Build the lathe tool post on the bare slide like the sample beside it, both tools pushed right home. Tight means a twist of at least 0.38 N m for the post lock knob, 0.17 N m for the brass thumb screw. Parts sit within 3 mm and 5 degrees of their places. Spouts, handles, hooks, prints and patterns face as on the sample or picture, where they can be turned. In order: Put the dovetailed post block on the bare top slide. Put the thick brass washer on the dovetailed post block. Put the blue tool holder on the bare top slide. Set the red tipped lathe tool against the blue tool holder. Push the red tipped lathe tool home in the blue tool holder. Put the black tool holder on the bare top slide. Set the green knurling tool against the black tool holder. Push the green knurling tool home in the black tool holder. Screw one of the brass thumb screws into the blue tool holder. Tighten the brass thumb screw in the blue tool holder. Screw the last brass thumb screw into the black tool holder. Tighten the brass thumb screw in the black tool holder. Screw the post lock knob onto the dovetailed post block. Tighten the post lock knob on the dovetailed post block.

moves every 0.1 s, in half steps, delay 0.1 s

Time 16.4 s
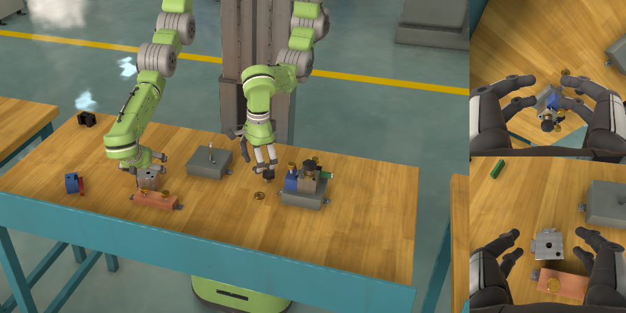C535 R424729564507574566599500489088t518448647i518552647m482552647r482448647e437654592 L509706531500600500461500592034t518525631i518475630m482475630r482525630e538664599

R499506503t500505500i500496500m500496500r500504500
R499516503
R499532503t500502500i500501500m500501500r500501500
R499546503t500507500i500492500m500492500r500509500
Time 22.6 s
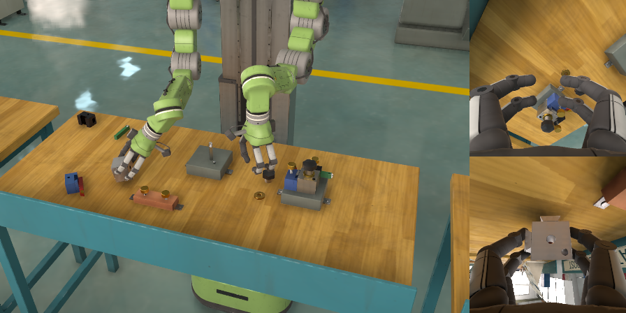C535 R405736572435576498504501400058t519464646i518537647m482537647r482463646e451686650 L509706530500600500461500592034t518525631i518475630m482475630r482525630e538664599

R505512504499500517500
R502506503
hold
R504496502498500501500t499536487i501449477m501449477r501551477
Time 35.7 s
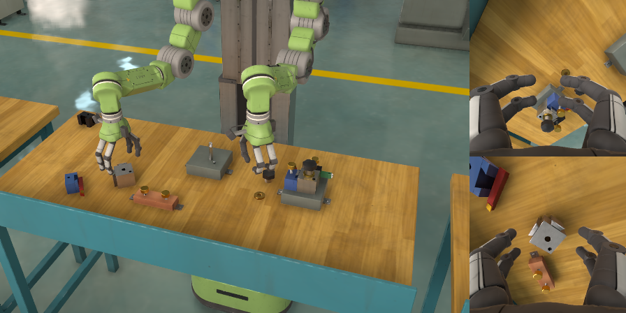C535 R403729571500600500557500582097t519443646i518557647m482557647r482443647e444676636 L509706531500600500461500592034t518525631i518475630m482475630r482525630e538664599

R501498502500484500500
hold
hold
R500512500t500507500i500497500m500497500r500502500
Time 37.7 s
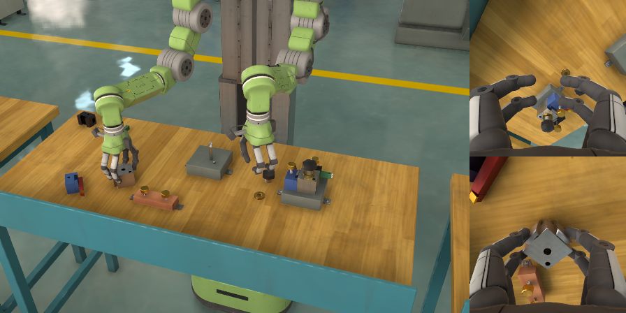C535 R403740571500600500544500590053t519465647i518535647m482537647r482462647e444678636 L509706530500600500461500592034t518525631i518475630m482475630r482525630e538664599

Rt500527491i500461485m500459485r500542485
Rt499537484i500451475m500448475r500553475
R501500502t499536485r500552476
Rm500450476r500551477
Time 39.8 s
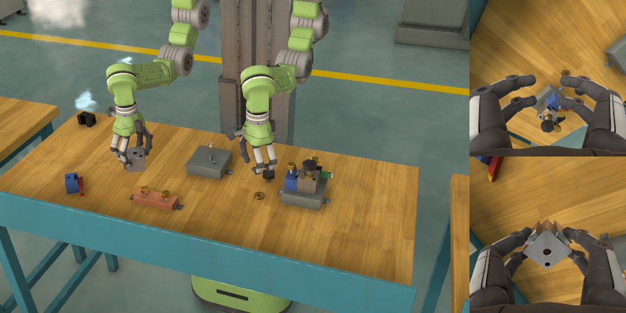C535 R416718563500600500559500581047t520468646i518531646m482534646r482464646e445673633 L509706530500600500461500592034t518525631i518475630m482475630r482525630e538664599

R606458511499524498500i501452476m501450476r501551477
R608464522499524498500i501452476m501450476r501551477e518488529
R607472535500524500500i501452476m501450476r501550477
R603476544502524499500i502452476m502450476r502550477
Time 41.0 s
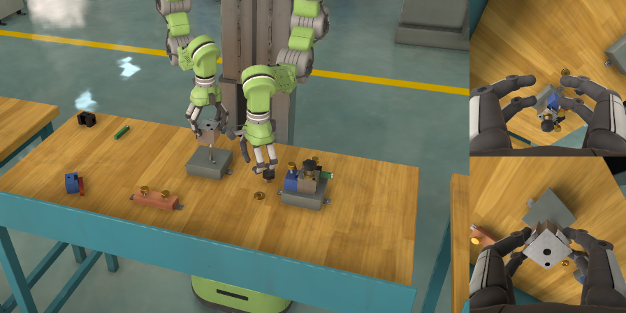C535 R472709587500600500589500546047t520468646i518532646m482534646r482464646e449674655 L509706531500600500461500592034t518525631i518475630m482475630r482525630e538664599

R501494502i502452476m502450476r502550477
R501494502i502452476m502450476r502550477e496468512
Ri502452476m502450476r502550477
Ri502452476m502450476r502550477
Ri502452476m502450476r502550477
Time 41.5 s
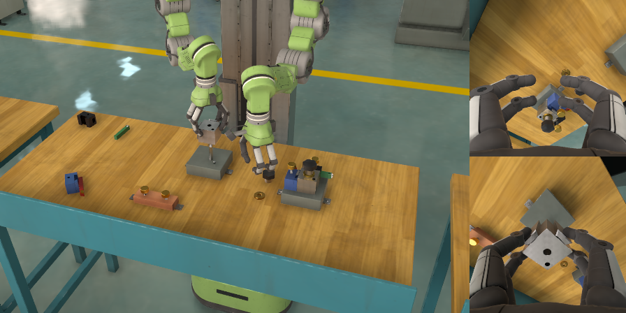C535 R472710588500600500589500546047t520468646i518531646m482534646r482464646e448674655 L509707530500600500461500592034t518525631i518475630m482475630r482525630e538664599

R501502502i503452476m503450476r503550477
R501512502i503452476m503450476r503550477
R501514502i503452476m503450476r503550477
R502510503i503452476m503450476r503551477e497504507
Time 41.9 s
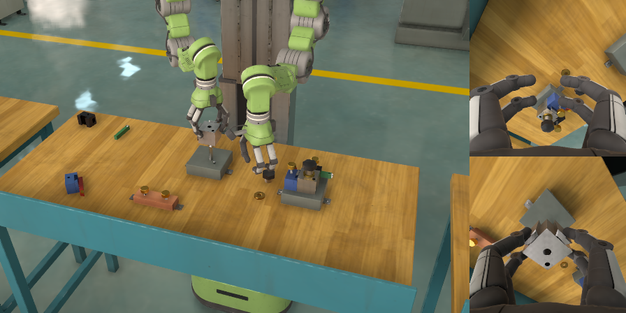C535 R472711588500600500589500546047t520468646i518531646m482534646r482464646e448676655 L509706531500600500461500592034t518525631i518475630m482475630r482525630e538664599

R502508503i503452476m503450476r503550477e497500507
R502508503i503452476m503450476r503551477e497500507
Ri503452476m503450476r503550477e499500503
Ri503452476m503450476r503550477
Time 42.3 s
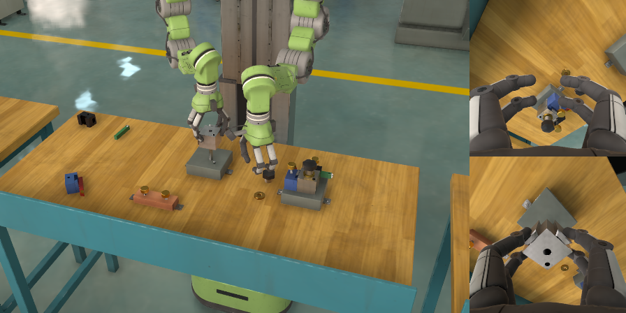C535 R473715588500600500589500546047t520468646i518531646m482534646r482464646e448677656 L509706530500600500461500592034t518525631i518475630m482475630r482525630e538664599

Ri503452476m503450476r503550477
Ri503452476m503450476r503550477
R499496503i503452476m503450476r503550477
R499510503i503452476m503450476r503550477
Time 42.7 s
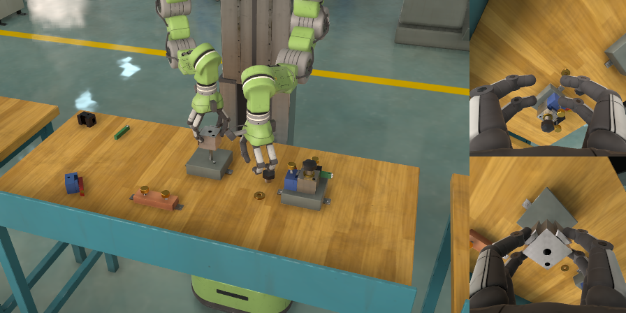C535 R473715588500600500589500546047t520468646i518531646m482534646r482464646e448677656 L509706530500600500461500592034t518525631i518475630m482475630r482525630e538664599

R502528503t497534487i503452476m503450476r503550477
R502540503i503452476m503450476r503550477
R501544502i503452476m503450476r504550478
R502540503i504452476m504450476r504550478
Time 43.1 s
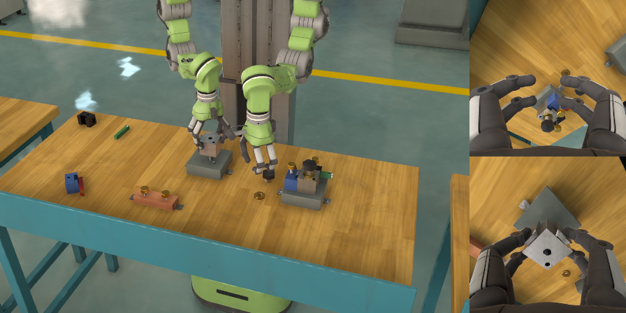C535 R472722588500600500589500546047t520468646i518531646m482534646r482464646e447680657 L509706530500600500461500592034t518525631i518475630m482475630r482525630e538664599

R502534503i504452476m504450476r504550477
R501518502i504452476m504450476r504550478
Ri504452476m504450476r504550478
Ri504452476m504450477r504550478
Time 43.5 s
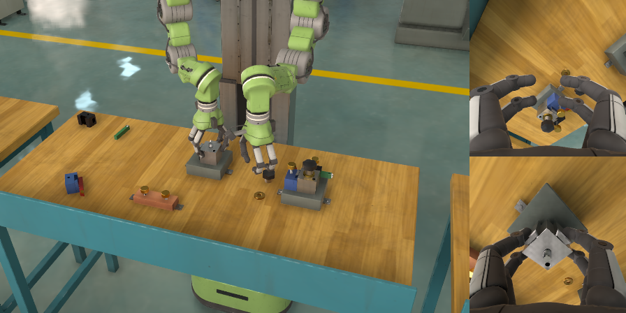C535 R472730588500600500589500546047t520468646i518531646m482534646r482464646e447683659 L509706530500600500461500592034t518525631i518475630m482475630r482525630e538664599

Ri504452476m504450477r504550478
R501500502t499526491i503462484m503460485r503540486 L502502503
Rt499509498i501486497m501485497r501515498 L502514511
R502498503t500499500i500500501m500500501r500500501 L504530521
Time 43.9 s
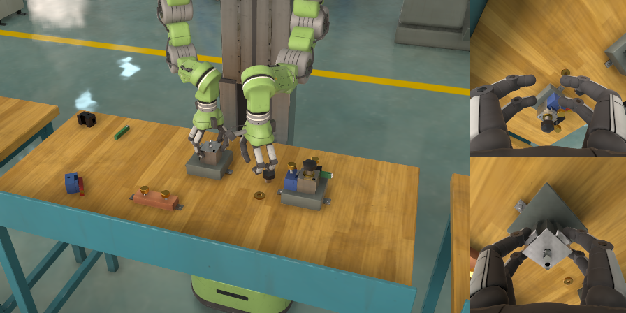C535 R472730588500600500589500546048t520468646i518532646m482534646r482464646e447683659 L509707531500600500461500592034t518525631i518475630m482475630r482525630e538664599

Ri500501500m500501500r500499500 L504548533
R501496502t500499500i500501500m500501500r500499500 L504566545
R501480502t499499500i500501500m500502500r500499500 L506576551
R498460501500502500500t499495500i500506500m500505500r500496500 L508580554
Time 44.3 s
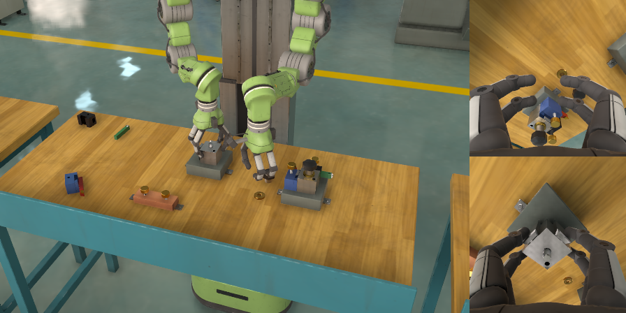C535 R472729588500600500589500546054t520464646i518535647m482537647r482461647e447683659 L510719538500600500461500592034t518525631i518475630m482475630r482525630e540669606

R491446494500510500500t499488500i500513500m500511500r500489500 L507578552
R479442482500520500500t499483500i500520499m500515500r500484500 L506572548
R462452465501530502500i500515499 L504556537
R445464450501536502500i500508499r500495499 L504542526
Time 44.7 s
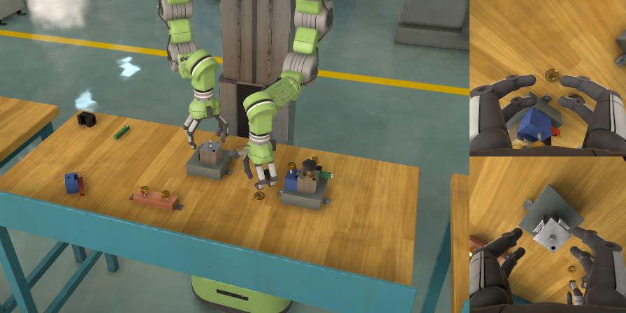C535 R470719586501600500592500540078t519453646i518547647m482547647r482451647e448680656 L511733547500600500461500592034t518525631i518475630m482475630r482525630e545675616

R435474442500538500500i500502500 L501522513
R430482440498538501500
R426488445498538501500
R421492450499538503500
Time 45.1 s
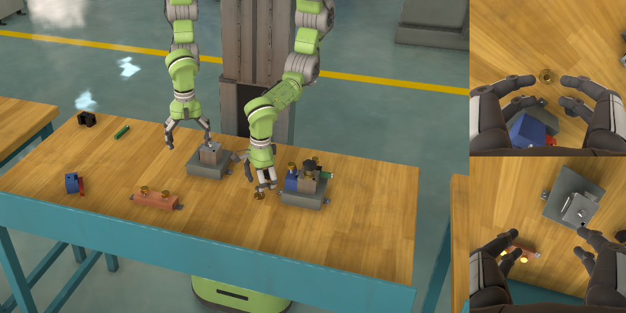C535 R457714574501600500599499514093t519446646i518554646m482553647r482446646e451677646 L512739551500600500461500592034t518525631i518475630m482475630r482525630e547676619

R419494454501538502500
R419494457500536500500
R416496460498536501500
R414500464499538503500
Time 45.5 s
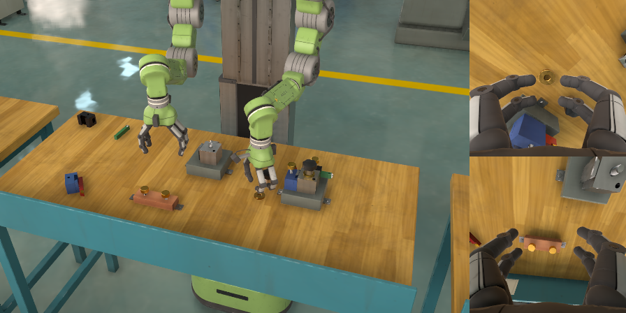C535 R440712564501600501599499486093t519446646i518554646m482553647r482446646e449676635 L511739551500600500461500592034t518525631i518475630m482475630r482525630e547676619

R413502470499538503500
R411502475499538503500
R411504483498538501500
R411506485498538501500
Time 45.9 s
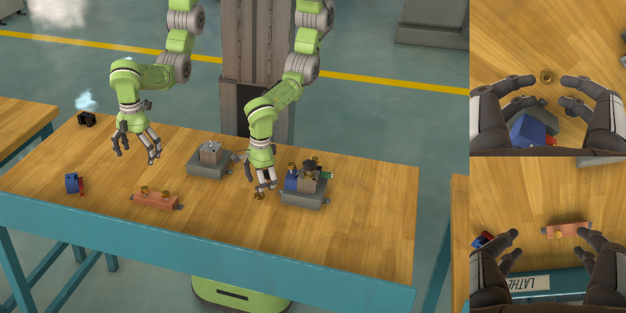C535 R419713556501600501590500456093t519446646i518554646m482553647r482446646e444676625 L511739551500600500461500592034t518525631i518475630m482475630r482525630e547676619

R409506491499536503500
R410508495499536503500
R408510501499538503500
R409512505498538501500
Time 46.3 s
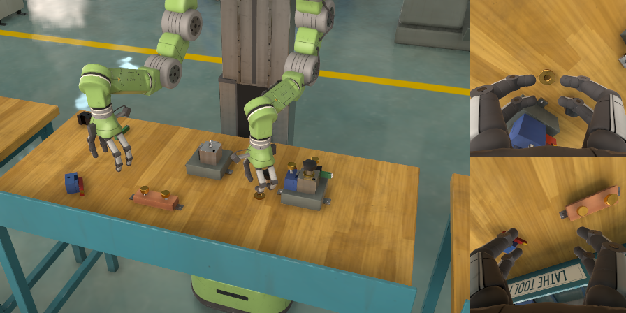C535 R399715554501600500574500433093t519446646i518554646m482553647r482446646e436676618 L511739551500600500461500592034t518525631i518475630m482475630r482525630e547676619

R409516510498538501500
R411518513499538503500
R414522516499538503500
R416526520498536501500
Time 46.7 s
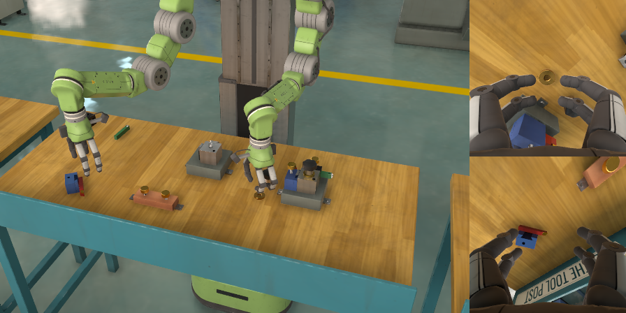C535 R380719556500600500553500415093t519446646i518554646m482553647r482446646e427675615 L511739551500600500461500592034t518525631i518475630m482475630r482525630e547676619

R421532521498536501500
R431536522501532502500
R446536520501520502500
R464532513499508503500
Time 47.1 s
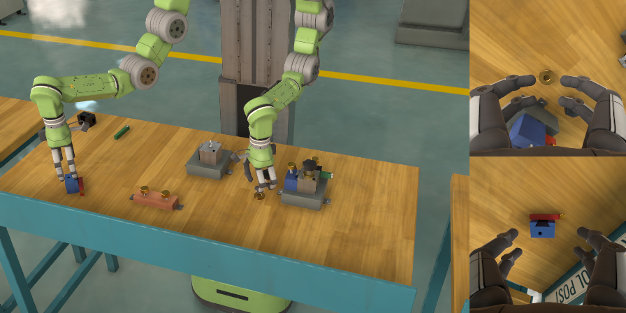C535 R363726560501600501530500405093t519446646i518554646m482553647r482446646e418674614 L511739551500600500461500592034t518525631i518475630m482475630r482525630e547676619

R484518508
R498506504
hold
hold
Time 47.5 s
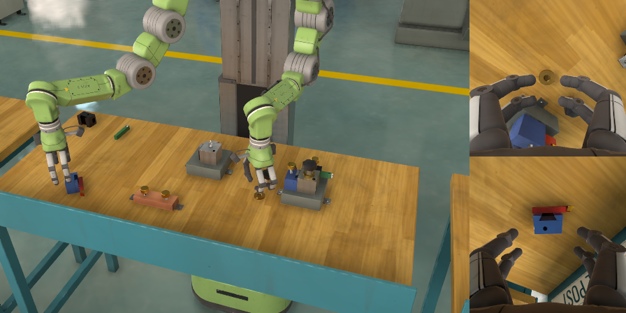C535 R360730561500600500529500404093t519446646i518554646m482553647r482446646e416673614 L511739551500600500461500592034t518525631i518475630m482475630r482525630e547676619

hold
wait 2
R503496501
hold
hold
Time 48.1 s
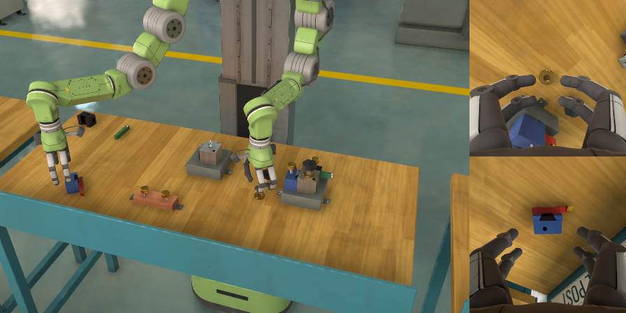C535 R360730561500600500529500404093t519446646i518554646m482553647r482446646e416673614 L511739551500600500461500592034t518525631i518475630m482475630r482525630e547676619

hold
L503514501
L504530502
L504538502
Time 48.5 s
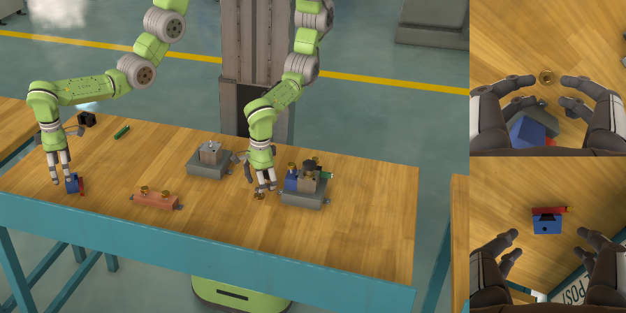C535 R360730561500600500529500404093t519446646i518554646m482553647r482446646e416673614 L511740551500600500461500592034t518525631i518475630m482475630r482525630e547676619

L503538501
L503534501
L503528501
L501516502
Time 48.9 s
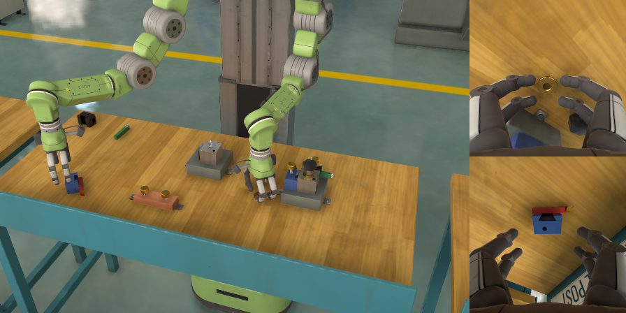C535 R360730561500600500529500404093t519446646i518554646m482553647r482446646e416673614 L512749551500600500461500592034t518525631i518475630m482475630r482525630e547678619

hold
hold
hold
Lt500494500i500505500m500505500r500495500
hold
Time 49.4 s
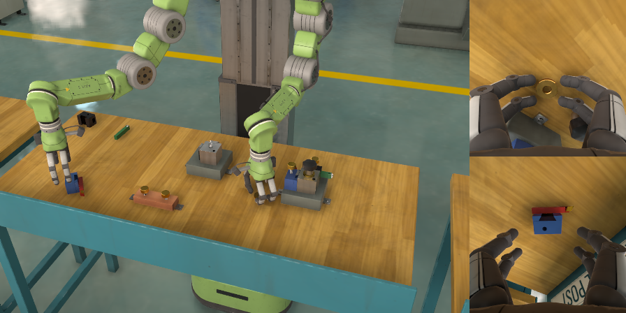C535 R360730561500600500529500404093t519446646i518554646m482553647r482446646e416673614 L512750551500600500461500592034t518525631i518475630m482475630r482525630e547678619

Li500505500m500505500r500495500
Lt500498500i500505500m500505500r500495500
Lt500498500i500505500m500505500r500495500
Lt500498500i500505500m500505500r500495500
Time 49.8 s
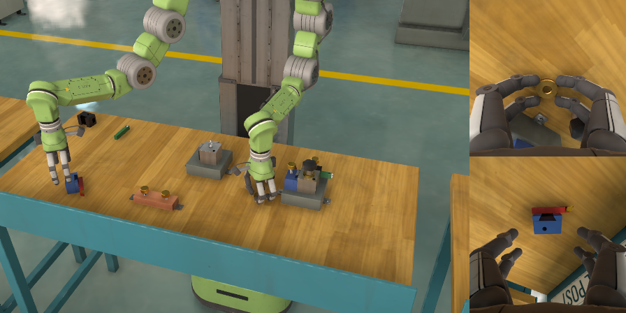C535 R360730561500600500529500404093t519446646i518554646m482553647r482446646e416673614 L512750551500600500461500592021t518518631i518482630m482482630r482518630e547678619

Lt500497500i500505500m500505500r500495500
Lt500496500i500505500m500505500r500495500
Lt500496500i500499500m500500501r500500499
Lt500500499i500502499m500502499r500498499
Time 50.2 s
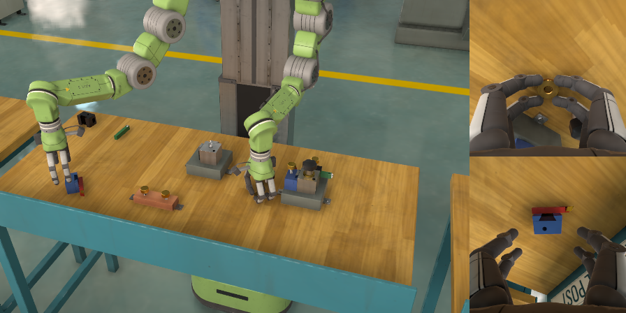C535 R360730561500600500529500404093t519446646i518554646m482553647r482446646e416673614 L512750551500600500461500592015t518516631i518485631m482486631r482515631e547678619

Lt500499498i500506497m500505497r500495497
Lt500497497i500509495m500509495r500492496
hold
Li500508496
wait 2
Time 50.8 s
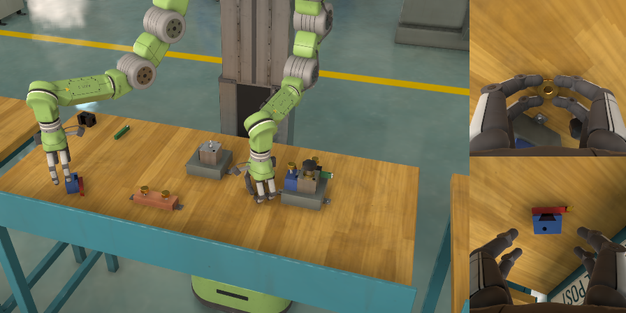C535 R360730561500600500529500404093t519446646i518554646m482553647r482446646e416673614 L512750551500600500461500592014t519515630i518485631m482486631r482515631e547678619

L503492501
L501480502
L501464502
L499448506
L492428510
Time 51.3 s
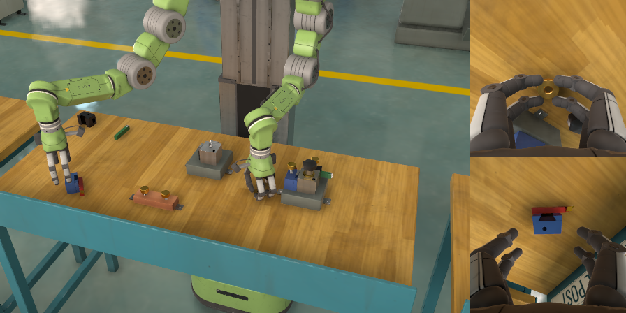C535 R360730561500600500529500404093t519446646i518554646m482553647r482446646e416673614 L512746551500600500461500592014t519515630i518485631m482486631r482515631e547677619

L483412518
L470406531
L457410541
L445424551
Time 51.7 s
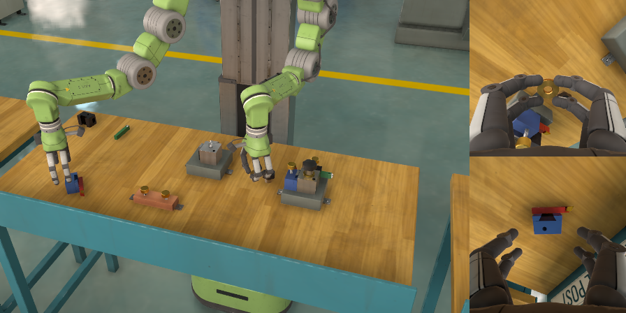C535 R360730561500600500529500404093t519446646i518554646m482553647r482446646e416673614 L508729554500600499461501592014t519515630i518485631m482486631r482515631e548672621

L436436559
L431452567e500478488
L426464570e495486484
L421476573
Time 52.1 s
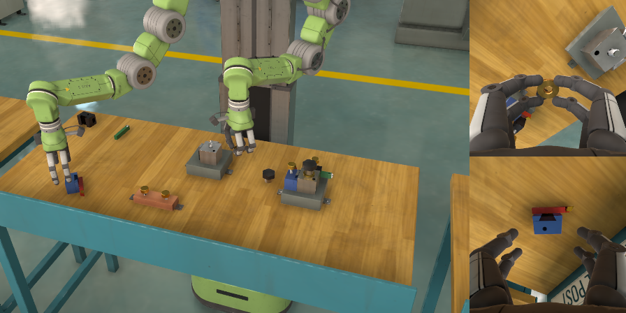C535 R360730561500600500529500404093t519446646i518554646m482553647r482446646e416673614 L495715566500600499461501592014t519515630i518485631m482486631r482515631e549666620

L421490573
L426512570
L438530560
L462544538
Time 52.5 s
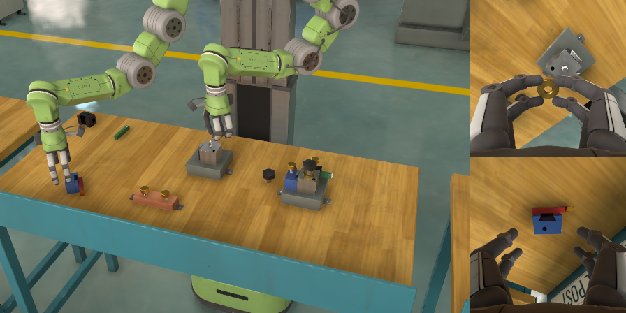C535 R360730561500600500529500404093t519446646i518554646m482553647r482446646e416673614 L478713581501600499461501592014t519515630i518485631m482486631r482515631e546664616

L486544516
L499530506
hold
hold
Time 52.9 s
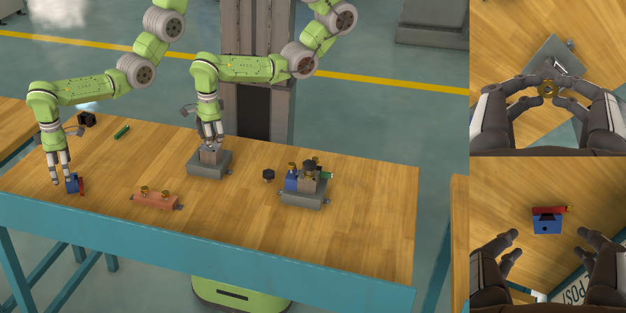C535 R360730561500600500529500404093t519446646i518554646m482553647r482446646e416673614 L473721586501600500461501592014t519515630i518485631m482486631r482515631e544667615

hold
L502502499
L501506497
L502512499
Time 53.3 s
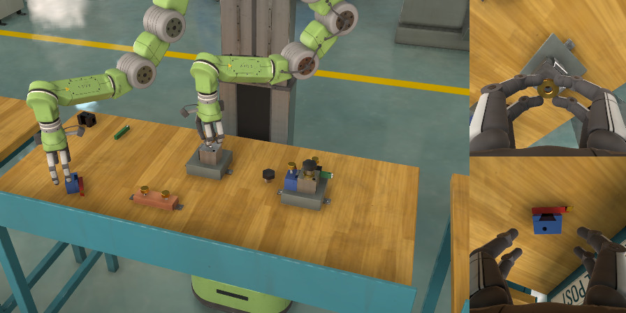C535 R360730561500600500529500404093t519446646i518554646m482553647r482446646e416673614 L473722586500600500461500592014t519515630i518485631m482486631r482515631e544667615

L503516501
L503520501
L503524501
L500520500r500494498
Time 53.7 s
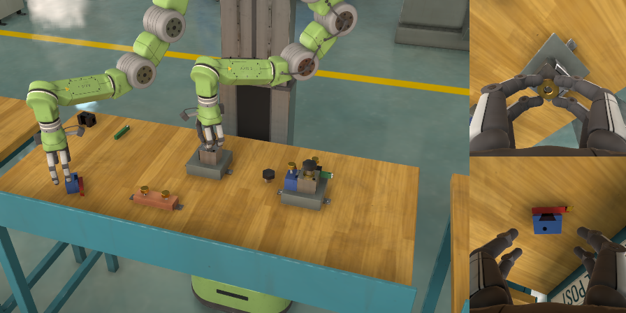C535 R360730561500600500529500404093t519446646i518554646m482553647r482446646e416673614 L473725585500600500461500592014t519516630i518487630m482486630r482513630e544668615

hold
hold
hold
R501512502t500507500i500495500m500496499r500506500 Lt500499500i500503498m500504498r500497499
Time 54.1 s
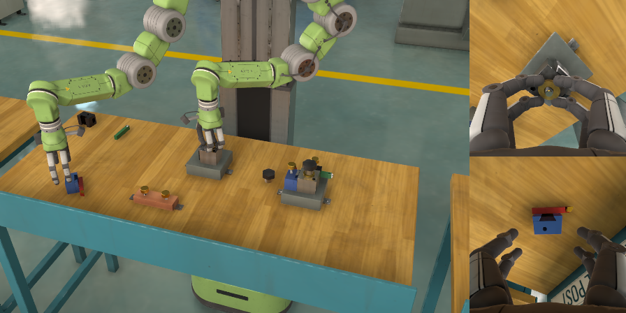C535 R360730561500600500529500404093t519446646i518554646m482553647r482446646e416673614 L473727585500600500461501592012t519515630i518487630m482487630r482513630e544669615

R501526502m500496499 L498498501t500500499i500501500m500501500r500499500
R501534502i500495500m500495500r500506500 Lt500501500i500499500m500499500r500501500
R503536501i500494500m500494500r500505500 Lt500502500i500498500m500498500r500501500
R503532501 Lt500502500i500497500m500497500r500502500
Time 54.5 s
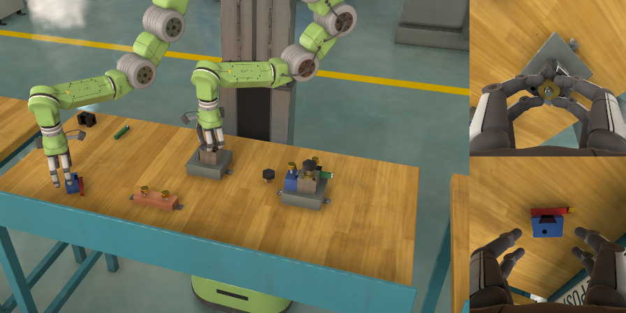C535 R360735561500600500529500404082t519452646i518550646m482549646r482452646e416673614 L473727585500600500461501592013t519516630i518487630m482487630r482515630e544669615

R501526502t500501500i500496500 Lt500503500i500497500m500497500r500503500
R500514500t500502500 Lt500508500i500490500m500489500r500509500
Rt500499500m500499500r500502500 L503494501t500507501m500489500r500510499
Rt500504500i500491500m500491500r500509500 L504478502m500493500r500508500
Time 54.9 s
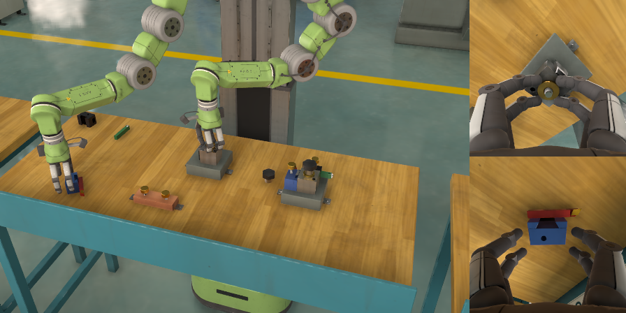C535 R360740561500600500529500404076t519453646i518545646m482545646r482455646e416673614 L473727585500600500461500592022t519520630i518482630m482482630r482519631e544669615

Rt500502500i500499500m500500501r500500501 L504460500500502500500r500503500
Ri500501500 L508450479500512500500
Ri500504500m500504500r500496500 L511450453500522500500r500499500e482494490
L518458430500532500500
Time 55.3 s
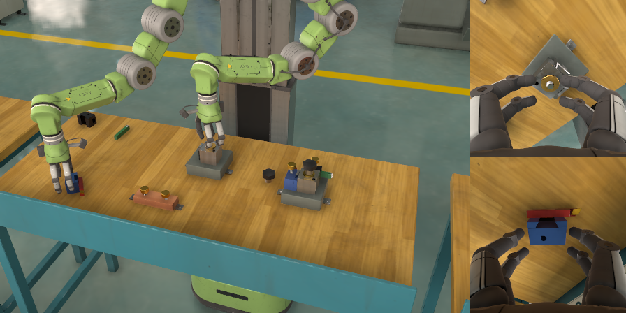C535 R360740561500600500529500404071t519456646i518542646m482543647r482457647e416673614 L473720583500600500464500593034t519525631i518476630m482475631r482526630e543666615

L524466414500536500500
L531472407500538500500
L538478410499540498500
L545480413497540499500
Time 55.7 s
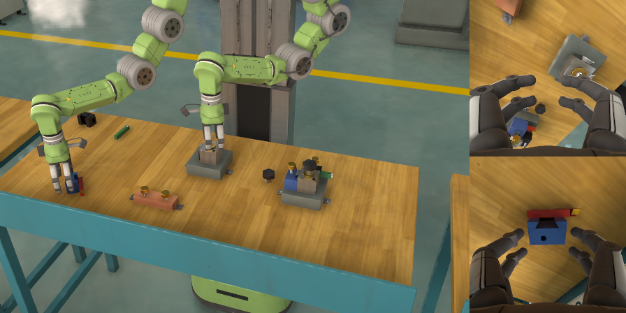C535 R360740561500600500529500404073t519456646i518544646m482544647r482456646e416674614 L478713566499600501489499599034t519525631i518475630m482475631r482525630e539666611

L550482417497538499500
L556484420498538501500
L562484421498540501500
L566486425499540498500
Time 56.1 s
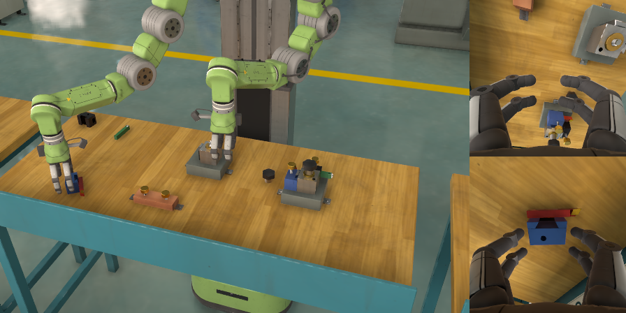C535 R360740561500600500529500404073t519456646i518544646m482544647r482456646e416674614 L486709550500600500514500599034t519525631i518475630m482475631r482525630e536666605

L570488428499538498500
L576488433497538499500e503494467
L579490438497540499500e508490471
L584490445497540499500e510492470
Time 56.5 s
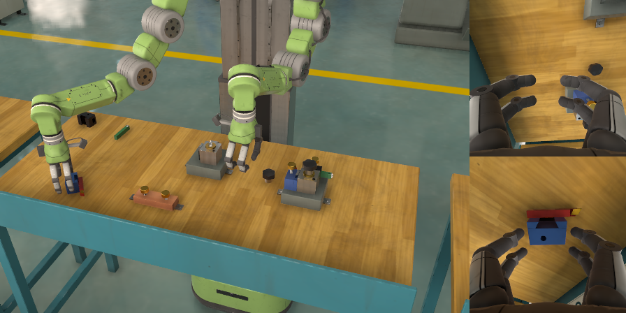C535 R360741561500600500529500404073t519456646i518544646m482544647r482456646e416674614 L502707532499600501545500589034t519525631i518475630m482475631r482525630e536665598

Re499502498 L587492450499538498500e514490473
L590492455499538498500e516492473
L592492459497540499500e517496475
L595494464497540499500e520496476
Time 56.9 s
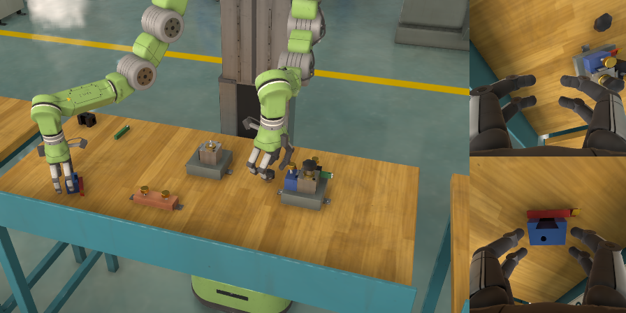C535 R360740561500600500529500404073t519456646i518544646m482544647r482456646e416674614 L520705521500600501568500573034t519525631i518475630m482475631r482525630e539663592

L597496470499538498500
L597496477499538498500
L598496483499540498500e525500480
L601498491499540498500e528498485
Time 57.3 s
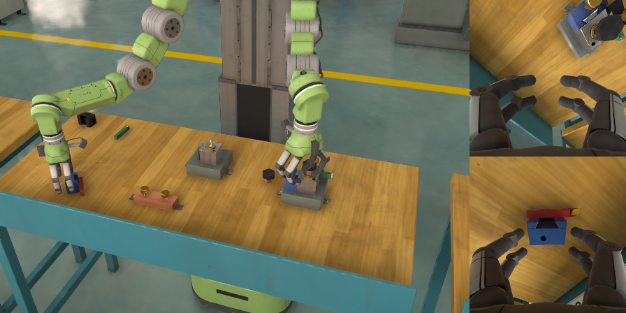C535 R360740561500600500529500404073t519456646i518544646m482544647r482456646e416674614 L540704514499600500586500551034t519525631i518475630m482475631r482525630e544663588

L601498496499538498500e529496489
L603500502499538498500e530500491
L601500507499540498500
L599504516500540500500
